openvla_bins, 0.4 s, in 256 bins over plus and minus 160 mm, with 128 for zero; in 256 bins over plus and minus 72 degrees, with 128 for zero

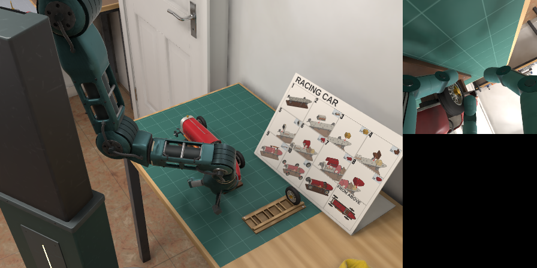R 3 126 1340, -43 8 90, -71 -64 -28, 39, tips 0 -26 151, 26 15 153, -24 14 151. Base. Camera 997, -2 -78 -62

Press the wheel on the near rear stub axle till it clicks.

109 136 118 128 128 128 85 128 125 129 128 128 128 126 129 129 129 128 128
